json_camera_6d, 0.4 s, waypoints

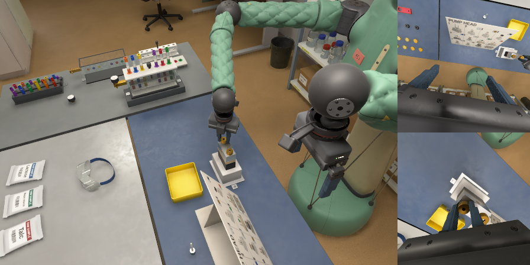R 102 27 1173, 6 68 73, 93 23 -29, 25. L 234 76 609, 7 68 73, -26 -69 67, 110. Camera 1863, -6 -68 -73
{"right": {"position": [0.102, 0.027, 1.173], "rotation": [0.361, -0.700, 0.616, 0.930, 0.226, -0.290], "gripper": 0.025}, "left": {"position": [0.234, 0.076, 0.609], "rotation": [-0.964, 0.233, -0.131, -0.259, -0.694, 0.672], "gripper": 0.110}}

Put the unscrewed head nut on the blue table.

{"right": {"position": [0.101, 0.014, 1.163], "rotation": [0.366, -0.694, 0.619, 0.928, 0.227, -0.295], "gripper": 0.021}, "left": {"position": [0.234, 0.076, 0.610], "rotation": [-0.964, 0.232, -0.132, -0.259, -0.693, 0.673], "gripper": 0.110}}
